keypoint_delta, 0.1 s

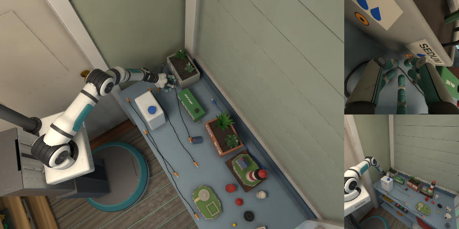R -55 1428 704, 67 73 10, 18 -3 -98, 31, tips 0 -23 146, 22 -7 146, 14 19 146, -14 19 147, -23 -7 147. Base. Camera 1474, -4 95 32, 100 4 0

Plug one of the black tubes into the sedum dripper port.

R488487498498500504500500496t500498500i502500500m501502500r500502500l500499500 B500500500
